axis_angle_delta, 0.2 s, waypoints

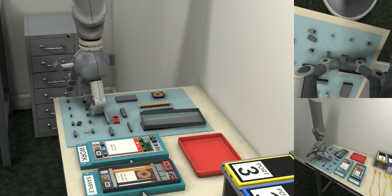R 481 -82 5, 0 3 -100, 3 100 3, 9, tips 0 -18 158, 30 122 159, 0 14 160, -30 122 159. Base. Camera 130 -1182 590, 38 81 -44, 91 -42 1

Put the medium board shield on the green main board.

position: 0.0 0.0 1.2; gripper: 0.0; thumb: 0.0 0.2 -0.1; index: 0.0 -0.5 0.5; middle: 0.0 -0.2 -0.1; ring: 0.0 -0.6 0.5
base: 0.0 0.0 0.0
